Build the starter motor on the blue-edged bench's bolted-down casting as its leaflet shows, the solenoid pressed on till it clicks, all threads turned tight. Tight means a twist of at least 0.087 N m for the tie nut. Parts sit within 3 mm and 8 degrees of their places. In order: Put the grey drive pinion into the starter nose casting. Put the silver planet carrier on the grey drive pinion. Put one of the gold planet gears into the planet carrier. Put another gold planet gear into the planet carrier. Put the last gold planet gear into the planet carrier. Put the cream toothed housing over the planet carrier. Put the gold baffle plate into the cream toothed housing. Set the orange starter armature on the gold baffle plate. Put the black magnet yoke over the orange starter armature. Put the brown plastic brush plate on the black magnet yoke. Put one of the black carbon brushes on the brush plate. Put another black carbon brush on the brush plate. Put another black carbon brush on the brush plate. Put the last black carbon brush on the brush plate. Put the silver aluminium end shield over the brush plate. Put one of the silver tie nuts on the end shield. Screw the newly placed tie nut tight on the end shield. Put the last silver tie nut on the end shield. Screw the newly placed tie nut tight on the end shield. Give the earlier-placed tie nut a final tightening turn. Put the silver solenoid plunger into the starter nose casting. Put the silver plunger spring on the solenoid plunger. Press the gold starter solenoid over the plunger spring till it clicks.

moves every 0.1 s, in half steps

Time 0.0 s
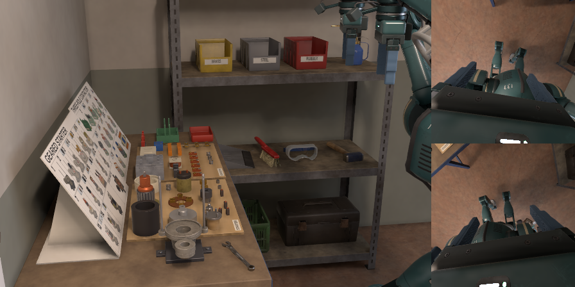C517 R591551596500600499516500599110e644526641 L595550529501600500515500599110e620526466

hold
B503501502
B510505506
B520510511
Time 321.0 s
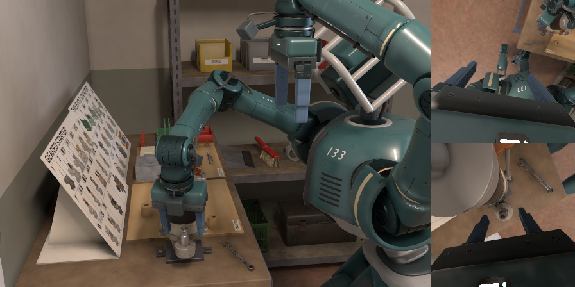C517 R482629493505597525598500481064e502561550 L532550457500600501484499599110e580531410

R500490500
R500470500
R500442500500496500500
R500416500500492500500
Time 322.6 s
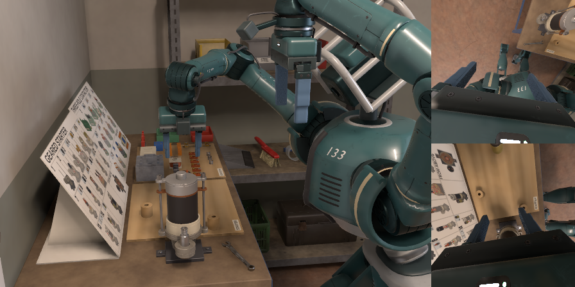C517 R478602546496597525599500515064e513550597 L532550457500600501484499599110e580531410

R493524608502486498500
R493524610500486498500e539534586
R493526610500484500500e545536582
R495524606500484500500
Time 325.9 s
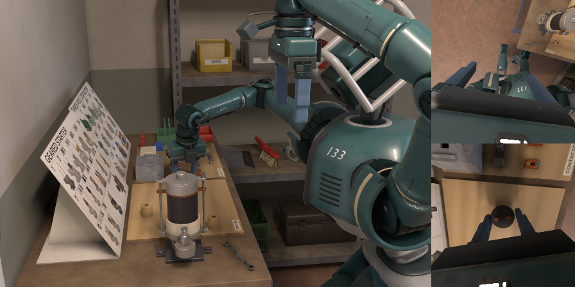C517 R473641601490597523591500542046e536582637 L532550457500600501484499599110e580531411

hold
hold
hold
R500490500
R500474500
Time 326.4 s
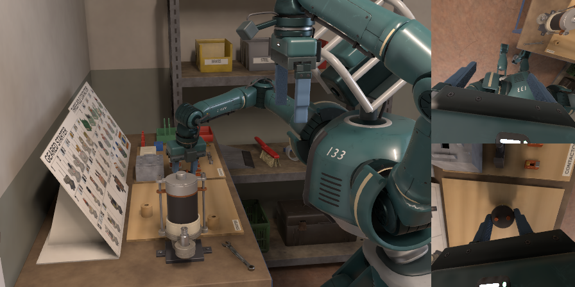C517 R473640601490597523591499542045e537582637 L531550457501600501484500599110e580531410

R500448492
R502420478500502500500
R504408458502504500500
R503414440502506500500
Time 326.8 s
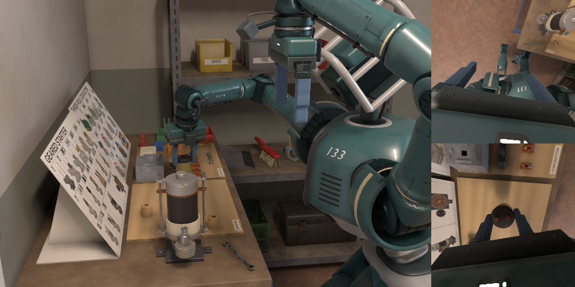C517 R474624595490597524591499541045e534577635 L532550457500600501484500599110e580531411

R505426424
R505436414500504502500
R505444408500504502500e460444448
R507450404500506500500e459442440
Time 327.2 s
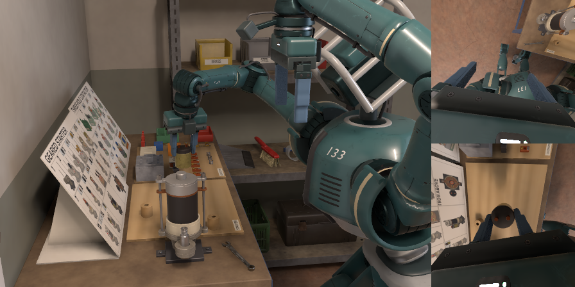C517 R475611576491597524593500538045e526566626 L532550457501600500484500599110e580531411

R507452402500506500500e459446434
R507456402e461452432
R505456402498504500500e465454428
R505458402498506500500e469458422
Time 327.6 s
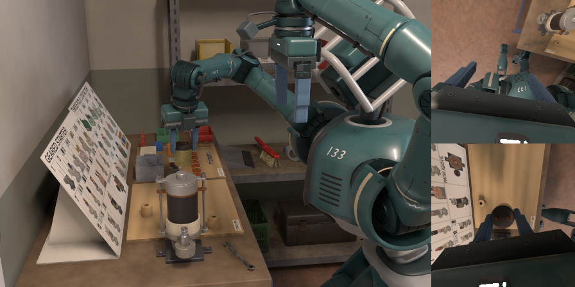C517 R477602555492597524594499534045e518556611 L532550457500600500484500599110e580531411

R505456402500506500500e473460418
R507456402500504500500e479460414
R507456400500504500500e493450408
R507456402500504502500e499454406
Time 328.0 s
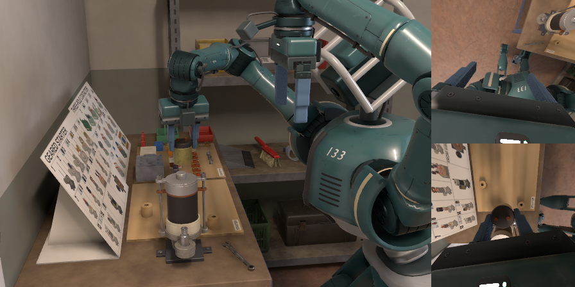C517 R479593534493597525595499530045e514546592 L532550457500600500484500599110e580531411

R507456402500504502500e497466406
R507458402500506500500e499476404
R507462402e511472398
R507466398500504500500e515480392
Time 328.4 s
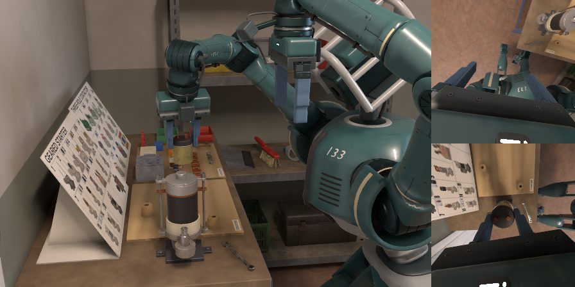C517 R480585513494597525596499527045e514540571 L531550457501600500484500599110e580531411

R507480398500504502500e511496396
R505504400500504502500e503514400
R503538420500504500500e495524428
R504572452e486526466
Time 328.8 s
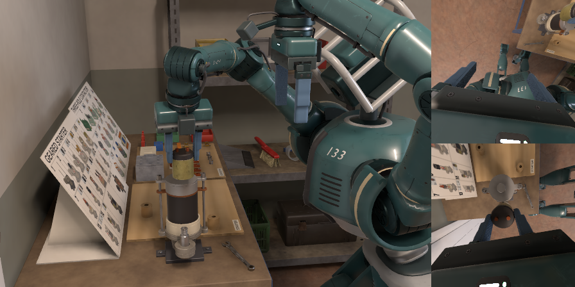C517 R482589494495597525597499524045e515542550 L532550456500600501484499599110e580531411

R500588482e478526494
R498590496e478524508
R500584500e480522508
R502574500
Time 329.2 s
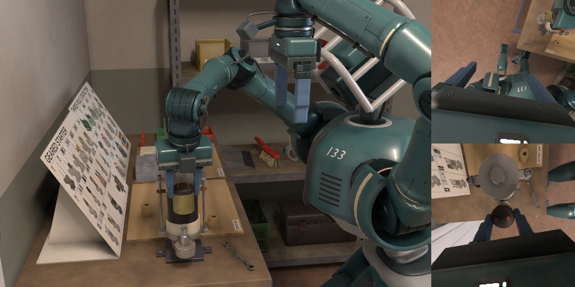C517 R482608493495597525597499524045e511547550 L532550457500600501484499599110e580531411

R500558502
R500538500
R500520500
hold
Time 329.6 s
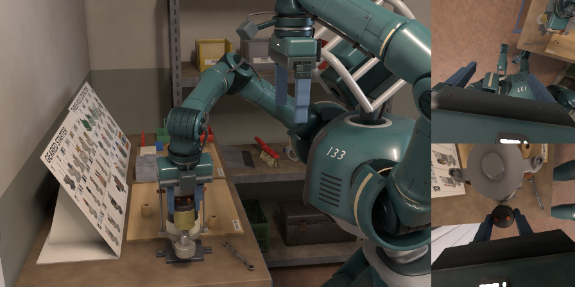C517 R482615493495597525597499524045e508550550 L532550457500600501484499599110e580531410

hold
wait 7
R500500500
R500502500
R500506500
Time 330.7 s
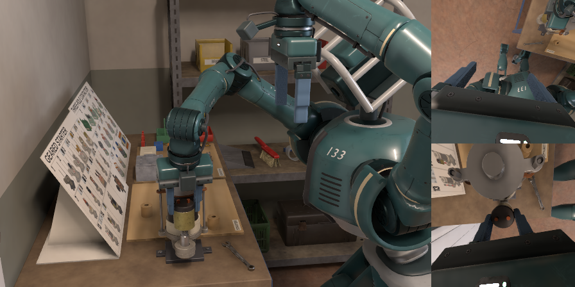C517 R482616493495597525597499524045e508550550 L532550457500600501484499599110e580531410

R500508500
R500510500
R500510500
R500508500
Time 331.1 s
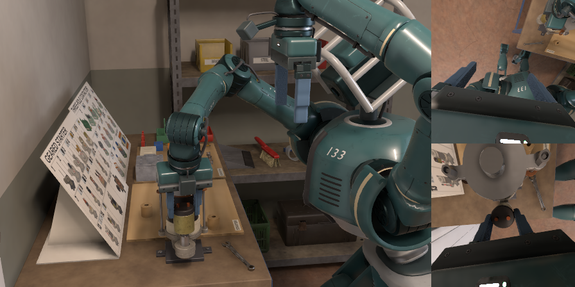C517 R482618493495597525597499524045e508551550 L532550457500600501484499599110e580531411

R500508500
R502508498
R502508498
R500506500
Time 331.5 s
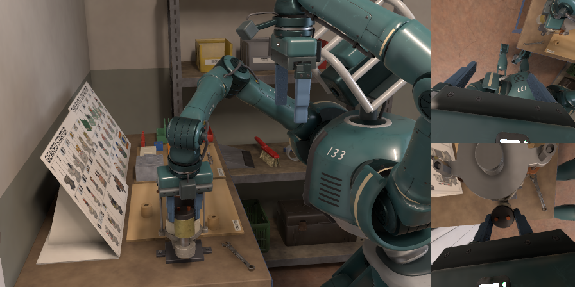C517 R482620493495597525597499524045e507552550 L532550457500600501484499599110e580531411

R500506500
R500504500
R500504500
R500504500
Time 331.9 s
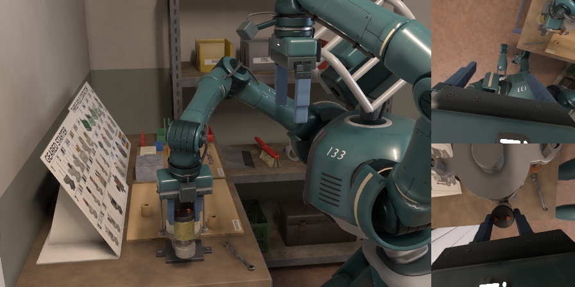C517 R482622493495597525597499524045e507553550 L532550457500600501484499599110e580531410

R500508500
R500508500
R500510500
R500508500
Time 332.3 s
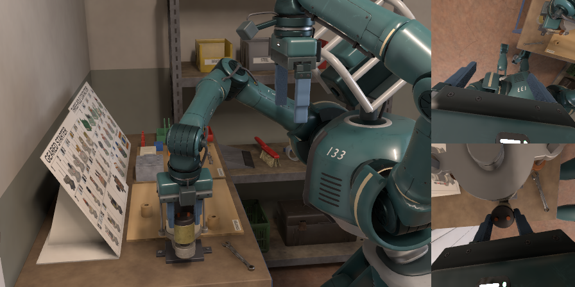C517 R482624493495597525597499524045e506554550 L532550457500600501484499599110e580531410

R502510500
R502508500
R500508500
R500506500
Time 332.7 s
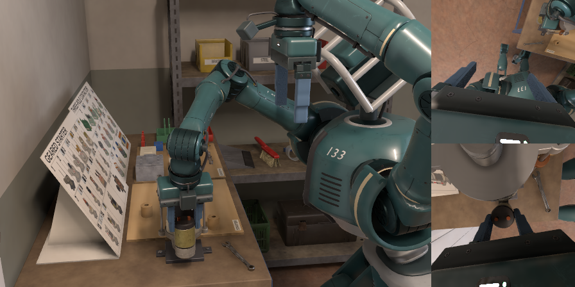C517 R482626493495597525597499524045e506555550 L532550457500600501484499599110e580531410

R500504500
R500498500
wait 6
R500502500
R500506500
R500510500
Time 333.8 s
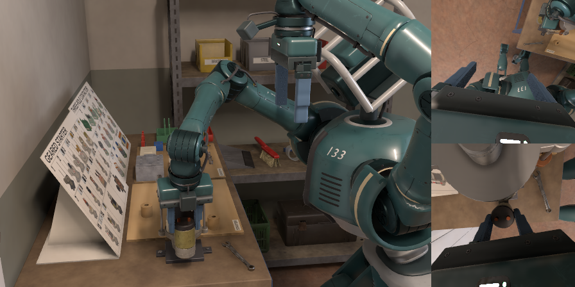C517 R482627493495597525597499524045e505555550 L532550457500600501484499599110e580531410

R500514500
R500518500500500500500
R500522500
R500524500
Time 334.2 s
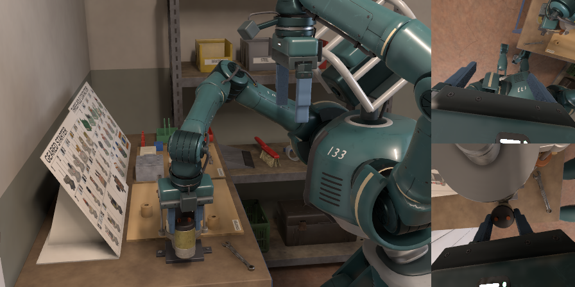C517 R482627493494596526597500524045e505555550 L532550457500600501484500599110e580531410

R500524498
hold
hold
R500516498
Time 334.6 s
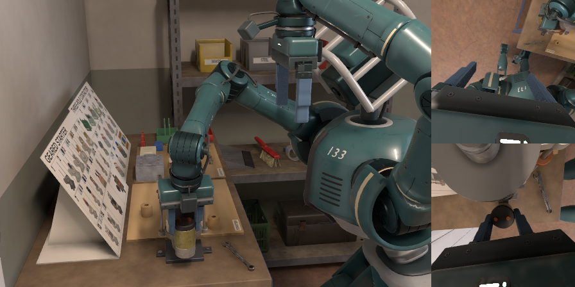C517 R482628493494596526597500524045e505555549 L532550457500600501484500599110e580531410

R500510498
R500504498
R500498498
R500494498
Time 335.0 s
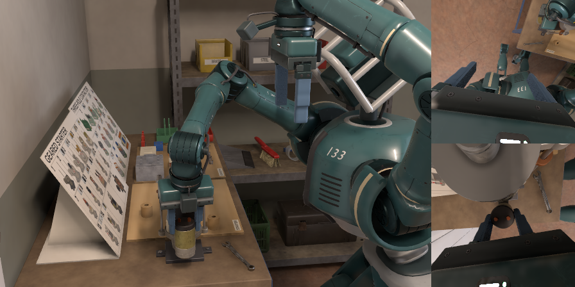C517 R482628493494596526597500524045e505555550 L532550457500600501484499599110e580531411

R500490498
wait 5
R500498500500500500500
hold
hold
hold
R500500500500500500516
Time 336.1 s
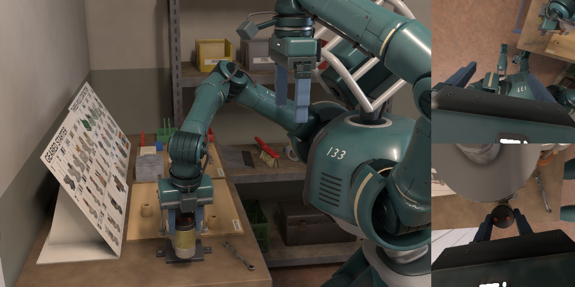C517 R482628493494597525597499524045e505555550 L532550457500600501484500599110e580531410

hold
hold
hold
R502494500
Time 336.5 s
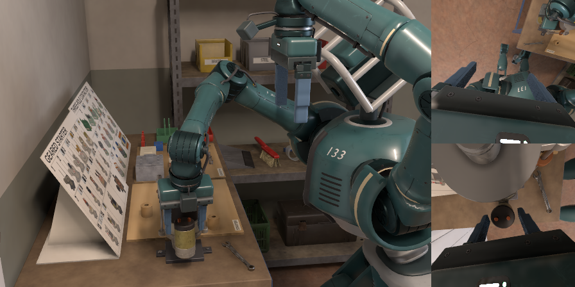C517 R482627493494597525597500524061e505555550 L532550457500600501484499599110e580531410

R502478500
R502454498
R504426498500502500500
R510406494
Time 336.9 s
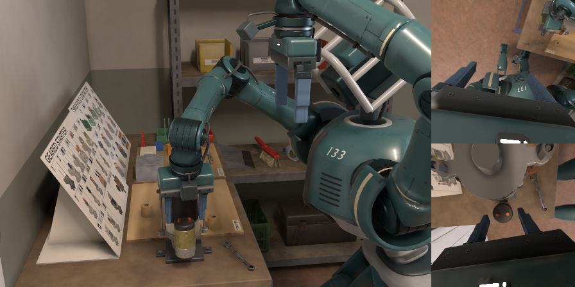C517 R482618493494597525597500524061e507552550 L532550457500600501484499599110e580531410

R518398490
R530400484
R542404476e540462478
R552410470
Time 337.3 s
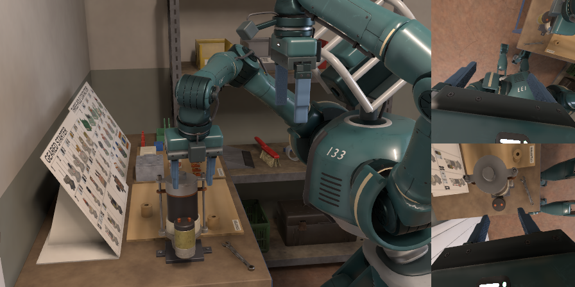C517 R488597490494597525597500523061e514544548 L532550457501600501484500599110e580531411

R558418467
R560434465
R556462467
R544488474
